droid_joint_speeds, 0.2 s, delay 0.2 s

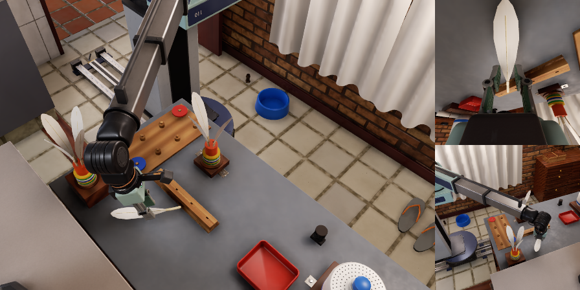R joints 53 88 218 218 14 -92 75, 623 -671 57, 15 19 -97, -79 62 0, 27. Torso joints 693. Base. Camera 1089 -887 915, -45 44 -78, 70 72 1

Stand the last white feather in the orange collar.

[-0.19, 0.27, -0.061, -0.061, -0.51, 0.02, 0.03, 0.72, 0.000, 0.000, 0.000, 0.00]
